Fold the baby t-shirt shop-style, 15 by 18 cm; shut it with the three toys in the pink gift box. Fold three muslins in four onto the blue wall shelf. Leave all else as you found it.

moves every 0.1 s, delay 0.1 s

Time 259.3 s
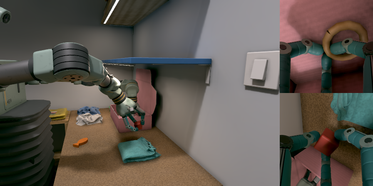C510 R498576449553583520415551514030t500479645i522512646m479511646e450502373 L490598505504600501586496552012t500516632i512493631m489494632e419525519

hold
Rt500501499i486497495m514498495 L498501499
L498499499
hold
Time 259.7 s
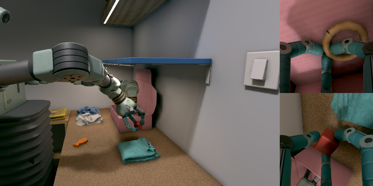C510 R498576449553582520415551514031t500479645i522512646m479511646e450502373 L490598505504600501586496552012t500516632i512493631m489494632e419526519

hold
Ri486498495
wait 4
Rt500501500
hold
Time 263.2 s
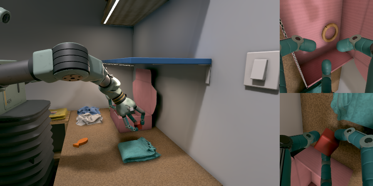C510 R498576449553583520415551514031t500479645i522512646m479511646e450502373 L472570512555582513554453570038t500527632i523486632m477487633e390514555

L467492511492490505500
L466492512492490507500t500501500i501499500m499499500
L465493511492489509500
L465493510492489510500t500502501i501499500m499499500
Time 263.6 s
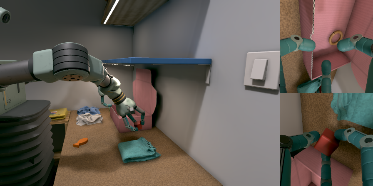C510 R498576449553583520415551514031t500479645i522512646m479511646e450502373 L457567518549587511544465582041t500528632i525486632m475486633e379513562

L466494507492489511500i501500500
L468494505493489511500i501500500m498499500
L469495502493488511500t500501500m499500500e491492503
L470495500493487511500t500501500i502499500m498500500e493493502
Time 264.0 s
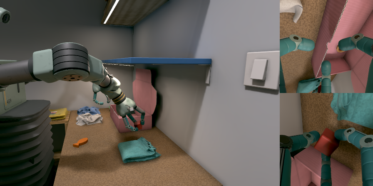C510 R498576449553583520415551514031t500479645i522512646m479511646e450502373 L444565521535593508535479591044t500530633i526485632m474485633e373511565

L471495499494487511500m499500500
Rm514499495 L473496498494487512500t500501500m499499500
L476497497495488511500
L480497496496490510500
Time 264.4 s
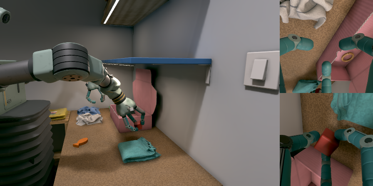C510 R498576449553583520415551514031t500479645i522512646m479511646e450502373 L434564521522597505523490597046t500531633i527484633m473485633e371509566

L486497497497493507500
L491498498498496505500
hold
hold
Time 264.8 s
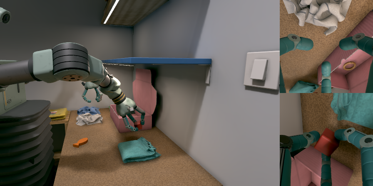C510 R498576449553583520415551514031t500479645i522512646m479512646e450502373 L428564520511599502513497599047t500531633i527484633m473484633e370509566

hold
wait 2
L500499498
L501499497
hold
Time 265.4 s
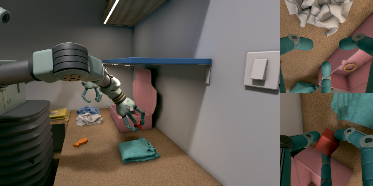C510 R498576449553583520415551514031t500479645i522512646m479512646e450502373 L428564520510599502513497599047t500531633i527484633m473484633e370509566

hold
L499498499
hold
R498498499
R495496499500499499500
R491492500500499498500
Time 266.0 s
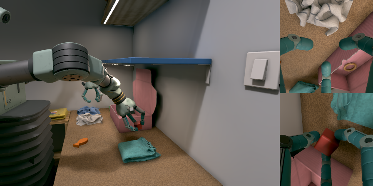C510 R497576449553583520415551514031t500479645i522512646m479512646e450502373 L428564519510599502513497599047t500531633i527484633m473484633e371509566

R484488502500498497500
R479485505500497496500
R476484509499496496500
R478485513499496497500
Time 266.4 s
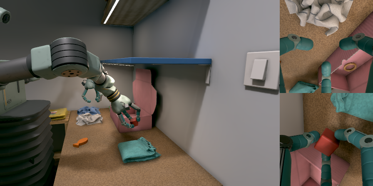C510 R492571451556580521417555512031t500479645i522512646m479512646e449499373 L428564519510599502513497599047t500531633i527484633m473484633e371509566

R481489517499496498500
R485492521500497499500
R486494525500497499500
R486495527500498499500e498497528
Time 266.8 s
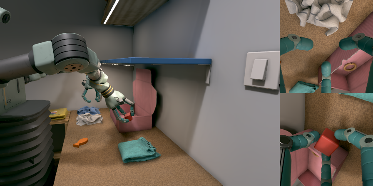C510 R485568458557579523418557507031t500479645i522512646m479512646e448495378 L428564519510599502513497599047t500531633i527484633m473484633e371509566

R486495530500498499500e497497531
R486495532500498499500
R486496534500497499500
R487497534500497499500
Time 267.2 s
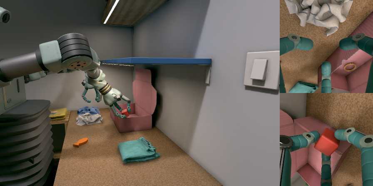C510 R479566472557578525419558504031t500479645i522512646m479512646e447494392 L428564519510599502513497599047t500531633i527484633m473484633e371509566

R489497533499497499500
R490497533499497499500
R490498533499497499500
R492499533498497498500m513498495
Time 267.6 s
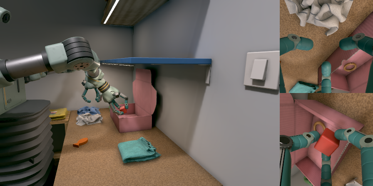C510 R476566484557578526419559501031t500479645i522512646m479512646e445495401 L428564519510599502513497599047t500531633i527484633m473484633e371509566

R495501535496496498500
R499502536495495498500
R501504535495495498500
R503506531495495499500
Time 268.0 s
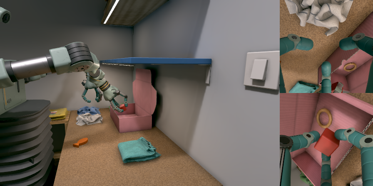C510 R475567498557578524420560493031t500479645i522512646m479512646e441497414 L428564519510599502513497599047t500531633i527484633m473484633e371509566

R504508524494495500500
R507513518493495502500
R508521513492495506500
R509527510492496510500
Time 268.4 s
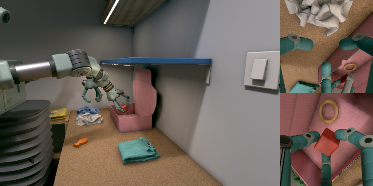C510 R477572507554581521420558482031t500479645i522512646m479512646e436503426 L428564519510599502513497599047t500531633i527484633m473484633e371509566

R507531506494496512500
R504530502495497511500
R502524500497497507500
R499517501498497505500e490532512 Le501502500
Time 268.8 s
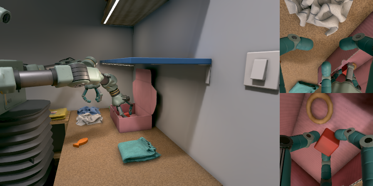C510 R480584510541590516414543474031t500479645i522512646m479512646e432515434 L429564520510599502513497599047t500531633i527484633m473484633e371509566

R499513499499498503500e494536507
R499512496499500503500e493535504
R500509494e496525503
Rm514498495
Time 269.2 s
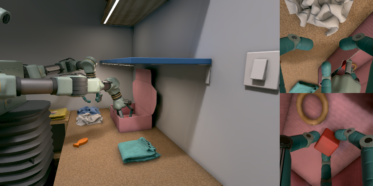C510 R480590510535592515412538472031t500479645i522512646m479512646e429529436 L429564519510599502513497599047t500531633i527484633m473484633e371509566

hold
hold
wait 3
R499497498
hold
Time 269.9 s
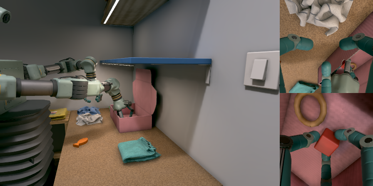C510 R480590509536592515412539472031t500479645i522512646m479512646e429530436 L428564519510599502513497599047t500531633i527484633m473484633e371509566

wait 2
R498499498
R498500497
R498501497
R499501497
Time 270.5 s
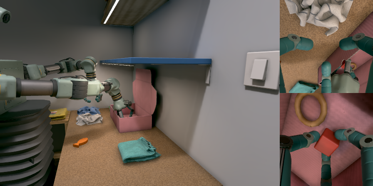C510 R480590510536592515412539472031t500479645i522512646m479512646e429530436 L428564519510599502513497599047t500531633i527484633m473484633e371509566

R499501498
R498501498t500501500
hold
R498500498
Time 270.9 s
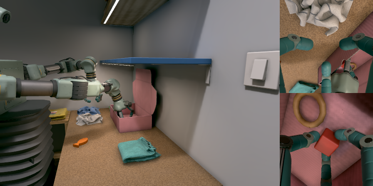C510 R480592509536592515412539472031t500479645i522512646m479512646e429531436 L428564519510599502513497599047t500531633i527484633m473484633e371509566

R499501498m513499495
R498501498
R498501497t500500499
R499501497
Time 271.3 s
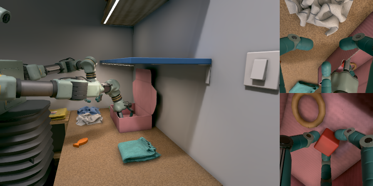C510 R480592509536592515412539472031t500479645i522512646m479511645e429531436 L428564519510599502513497599047t500531633i527484633m473484633e371509566

R499502497
R498498498t500501500m513500496
hold
hold
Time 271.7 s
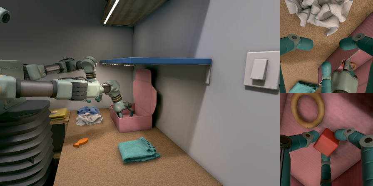C510 R480592509536592515412539472031t500478645i522512645m479511645e429531436 L428564519510599502513497599047t500531633i527484633m473484633e371509566

hold
hold
hold
R499498498
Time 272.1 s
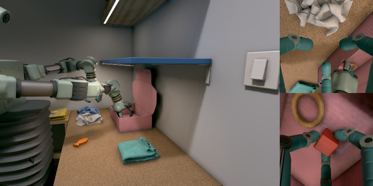C510 R480592509536592515412539472031t500478645i522512645m479511645e429531436 L428564519510599502513497599047t500531633i527484633m473484633e371509566

hold
hold
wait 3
Ri492499498m507499498
Rt500501500i499500500m501500500
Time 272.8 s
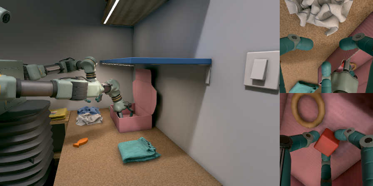C510 R480592509536592515412539472031t500478645i522512646m479511645e429531436 L428564519510599502513497599047t500531633i527484633m473484633e371509566

Rt500499500i501501500m499501500
Rt500497500i502501500m498501500
hold
hold
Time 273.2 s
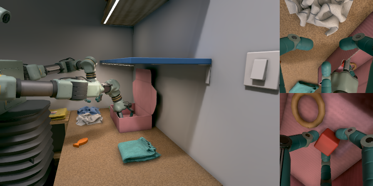C510 R480592509536592515412539472035t500476645i524513646m477512646e429531436 L428564519510599502513497599047t500531633i527484633m473484633e371509566

Rt500498500i502501500m498501500
Rt500498500
Rt500496500i501501500m498502500
Rt500496501i501501500m498502501
Rt500495501i502502500m497503501
Rt500496501
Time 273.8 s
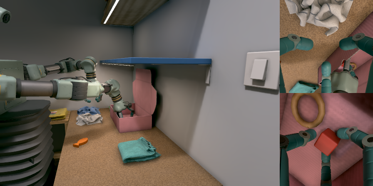C510 R480592509536592515412539472042t500472645i526514646m475514646e429531436 L428564519510599502513497599047t500531633i527484633m473484633e371509566

R499494498t500496500i503503500m497502500
R500485499501501500500t500497500
R501475499501502498500t500497500i503502500m498502500
R500466499502502496500m498501500
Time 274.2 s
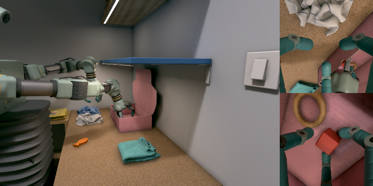C510 R480591510536592515412539472050t500467646i529517646m471516646e429530436 L428564519510599502513497599047t500531633i527484633m473484633e371509566

R498461497503502493500 L498498498
R495460493506502489500 L496498498
R493463489507502487500 L494498498
R491469485507502488500e519479470 L493499497
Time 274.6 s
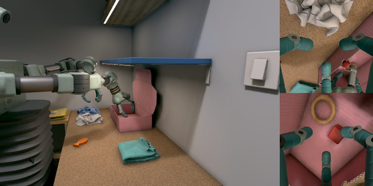C510 R480577509544588518415548476054t500465646i530518646m470517646e434522430 L428564519510599502513497599047t500531633i527484633m473484633e371509566

R490476482505501491500e514480475 L493499496
R491484479e512484477 L494499494500499500500
R492492475e510485478 L494501492500498501500
R494491470500500501500e511483475 L497498488500497501500
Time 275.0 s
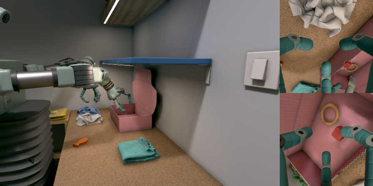C510 R477568502556580523422560482054t500465646i531518646m470517646e442513417 L425564518510599502512497599047t500531633i527484633m473484633e370509566

R495494465500500502500e512487470 L497501483499497502500
R496495462499500503500 L498501479499497502500
R496495460499500504500 L499502478499496502500
R496496459499500504500 L499503477499496502500
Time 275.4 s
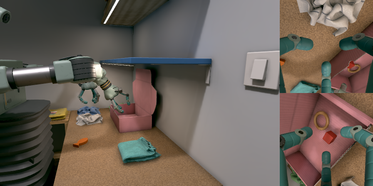C510 R476566491554581523421558481054t500465646i531518646m470517646e446509408 L425564513508600501509498600047t500531633i527484633m473484633e374509565

R496496460499500503500 L499503477499496502500
R497498462499500503500 L499503477499496502500
R497499463499500503500 L500503477500496502500
R498500463499500503500 L500504477500496501500
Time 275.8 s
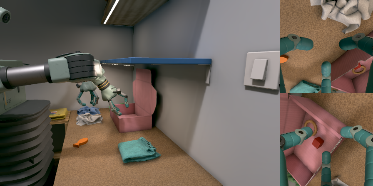C510 R474565476551583522419555481054t500465646i531518646m470517646e449506393 L425566504506600501503499600047t500531633i527484633m473484633e381510561

R498500462498500503500 L501504475500497501500
R498500461498500504500 L501505474499497501500
R498501461498500504500 L501506473499497501500
R499501461498500504500 L502507472499497501500
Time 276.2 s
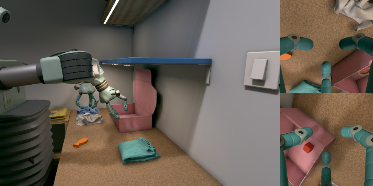C510 R474565460547586520416550480054t500465646i531518646m470517646e451506377 L425569494503600500498500600047t500531633i527484633m473484633e391513555

R499502462497501503500 L502508471500497502500
R500502462497501503500 L502508471500497502500
R499503463497500504500 L502508470500497501500
R499503464497500504500 L503509470499497500500
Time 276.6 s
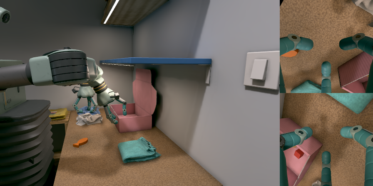C510 R473567447543588517414546479054t500465646i531518646m470517646e450506367 L426572485501600500495500600047t500531633i527484633m473484633e398515549

R499504467497500504500 L503510470499497500500
R499504469497501504500 L503510470
R499504471497501504500 L502510470500498501500
R499504474497500504500 L503511471500497500500
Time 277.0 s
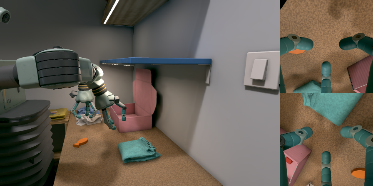C510 R473569434539591514412541477054t500465646i531518646m470517646e449506356 L427576473501600500491500600047t500531633i527484633m473484633e406519540

R500504477497500504500 L503512471500497500500
R500505479497500504500 L503513471500498500500
R499506481497500504500 L503514471500498500500
R499507482498500504500 L503516471500498500500
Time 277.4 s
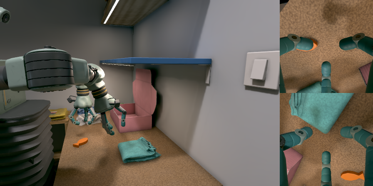C510 R473571425534594510409535476054t500465646i531518646m470517646e447507349 L429581462500600500488500599047t500531633i527484633m473484633e413523530

R499508485498501504500 L503516472500497499500
R500507487498501504500 L502515474
R499506491498500503500 L502513478499498500500
R499504494498500502500 L501509485499499500500
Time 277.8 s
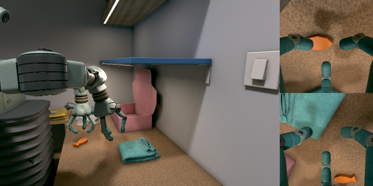C510 R473574419528596508408529476054t500465646i531518646m470517646e446508345 L430587451500600500484500599047t500531633i527484633m473484633e418528520

R499502497 L500505492
L499501497
L499500499
hold
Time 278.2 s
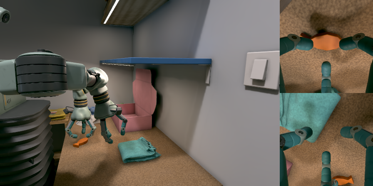C510 R473576417527596506407527475054t500465646i531518646m470517646e445509345 L431590447500600500483500599047t500531633i527484633m473484633e420531516

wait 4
R498499502 L498499503
hold
hold
hold
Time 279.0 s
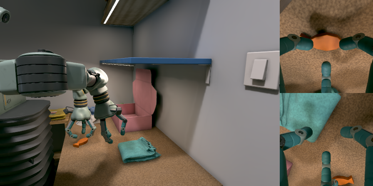C510 R473576417527596506407527475054t500465646i531518646m470517646e445509345 L431590447500600500484500599047t500531633i527484633m473484633e420531517

Lt500501501i502499502m498499502
L498499500t500503503i504498505m496498505
L498499501t500504504
L497500501i503498504m497498504
Lt500505505i503498504m497499504
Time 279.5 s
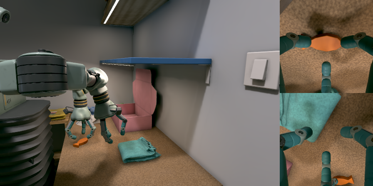C510 R473576417527596506407527475054t500465646i531518646m470517646e445509345 L431590447500600500484500599055t500535636i531482637m469482637e420531517

L497500501i502499503
Lt500504505i503498505m497498504
L498500501i502499503
hold
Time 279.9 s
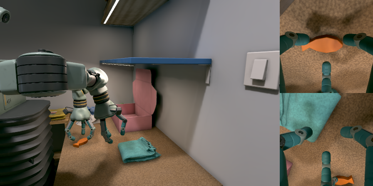C510 R473576417527596506407527475054t500465646i531518646m470517646e445509345 L430591447500600500484500599064t500540642i535480642m465480642e419531517

hold
Lt500501500
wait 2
L498501501t500500499i499500499m501501499
L498504501t500499500i499501500m501501500
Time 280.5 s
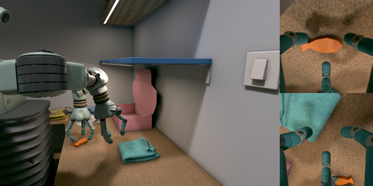C510 R473576417527596506407527475054t500465646i531518646m470517646e445509345 L430591447500600500484500599066t500541643i536480643m464479643e419531517

L499507500t500495499i494503498m506503498
L499507500t500498499i499501500m501500500
L499507500t500496498i496502499m504502499
L499506501t500501499i502499499m498499499
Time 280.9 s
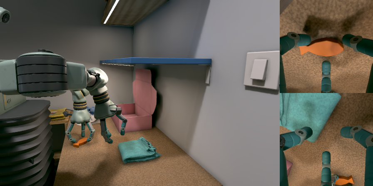C510 R473576417527596506407527475054t500465646i531518646m470517646e445509345 L430594447500600500484501599059t500537641i532481642m468481642e419534517

L499504501
Lm498499499
hold
hold
L499500500t500498499i497501499m502502499
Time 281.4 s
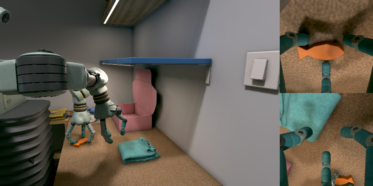C510 R473576417527596506407527475054t500465646i531518646m470517646e445509345 L430595448500600500484500599062t500539641i534480641m466480641e419535517

L499501500t500495498i493504498m506504498
L499503500t500498497i499501499m501501499
L499503501t500499499i498502499m503501499
L499503501t500502500i501500497m500500497
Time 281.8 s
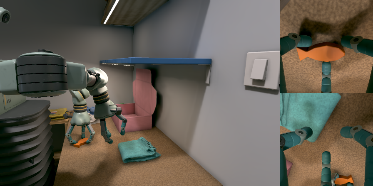C510 R473576417527596506407527475054t500465646i531518646m470517646e445509345 L430596447500600500484500599054t500535639i530483639m470483639e419535517

L499502501t500500499i501499500m499500500
L499502500t500498500i497501499m503502499
L499503500t500495499i494503498m506503498
L499499500t500495499m506503497
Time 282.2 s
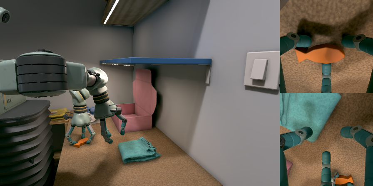C510 R473576417527596506407527475054t500465646i531518646m470517646e445509345 L430597448500600500483500599053t500536638i530483638m471483638e419536517

hold
Lt500497499i497501498m503502498
Lt500498499
Lt500498498
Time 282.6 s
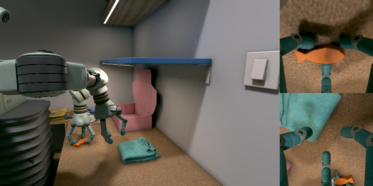C510 R473576417527596506407527475054t500465646i531518646m470517646e445509345 L430597448500600500484500599046t500532637i526486636m473485636e419536517

Lm504502498
hold
L499499500t500499500
L499500500i498500499
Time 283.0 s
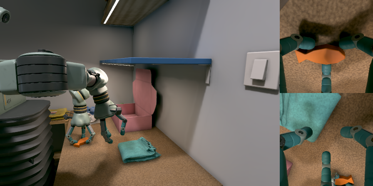C510 R473576417527596506407527475054t500465646i531518646m470517646e445509345 L430597448500600500484501599045t500531636i526486635m473485636e419536517

hold
L499501500
hold
L499501500
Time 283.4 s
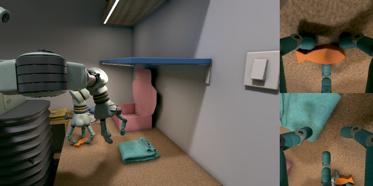C510 R473576417527596506407527475054t500465646i531518646m470517646e445509345 L430598447500600500484500599045t500531636i526486635m473485636e419536517

hold
Lt500499499i497501497m505502496
Lt500498498
Lt500496495i495501495m506503494
Lm506503496
Li496500498
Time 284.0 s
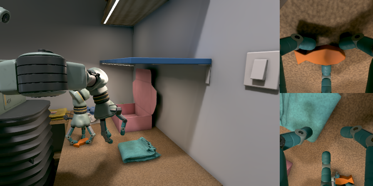C510 R473576417527596506407527475054t500465646i531518646m470517646e445509345 L430598447500600500484500599043t500530634i525488633m473484634e419536517

L499499501t500498499i497499499m506504497
L499500501
hold
L499500501
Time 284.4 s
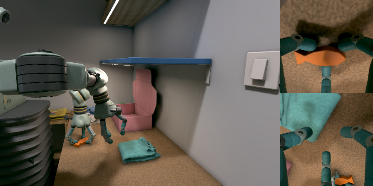C510 R473576417527596506407527475054t500465646i531518646m470517646e445509345 L430598447500600500484501599043t500529632i525488631m473484633e419537517

L499500501
L498500500
L498500500
hold
Li496498499
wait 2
L499496500
L499492500
